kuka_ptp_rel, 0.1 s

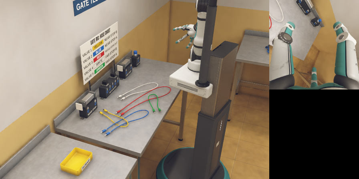R joints 70 -17 146 68 47 -33, 344 -283 1244, 76 -10 -64, 2 -98 18, 158, tips 0 -90 147, 85 -28 147, 53 73 147, -53 73 147, -85 -28 147. Torso joints 812. Base. Camera -714 1765 2131, 51 -69 -52, -80 -60 0

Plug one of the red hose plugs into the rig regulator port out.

GRIP(130.4)
SET_thumb({thumb_x 0.0, thumb_y 18.0, thumb_z 7.0})
SET_index({index_x -18.0, index_y 6.0, index_z 6.0})
SET_middle({middle_x -12.0, middle_y -16.0, middle_z 6.0})
SET_ring({ring_x 12.0, ring_y -16.0, ring_z 6.0})
SET_little({little_x 18.0, little_y 6.0, little_z 6.0})
